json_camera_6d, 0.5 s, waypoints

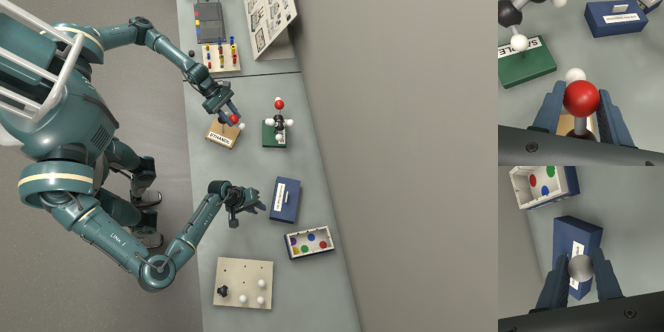R 34 149 1197, 58 36 73, -81 39 44, 25. L -56 -173 1282, 57 69 45, -61 72 -33, 35. Base. Camera 1292, 6 -37 -93
{"right": {"position": [0.034, 0.149, 1.197], "rotation": [0.128, 0.847, -0.516, -0.806, 0.392, 0.444], "gripper": 0.025}, "left": {"position": [-0.056, -0.173, 1.282], "rotation": [0.551, 0.092, -0.830, -0.611, 0.721, -0.326], "gripper": 0.035}, "base": [0.000, 0.000, 0.000]}

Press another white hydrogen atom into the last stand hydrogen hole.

{"right": {"position": [-0.020, 0.019, 1.227], "rotation": [0.056, 0.992, 0.112, -0.831, -0.016, 0.557], "gripper": 0.024}, "left": {"position": [-0.056, -0.175, 1.282], "rotation": [0.560, 0.077, -0.825, -0.596, 0.729, -0.336], "gripper": 0.000}, "base": [0.000, 0.000, 0.000]}
